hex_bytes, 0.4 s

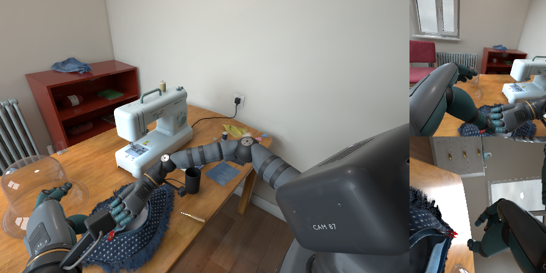R -218 556 374, -71 68 -16, -3 -26 -97, 17, tips 15 24 125, 15 69 125, 6 43 74, -10 40 66, -21 39 60. L -206 355 269, 9 61 79, 85 36 -37, 96, tips 15 12 123, 21 -106 124, 4 -106 125, -13 -107 122, -28 -104 102. Camera 686, 4 54 84, 100 -7 0

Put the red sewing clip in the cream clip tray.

8CB7BD8CD80B7FF7E1D3D800800800800800800800800800800800800800800800804801804800800800000800800800800800800800800800800800800800800800
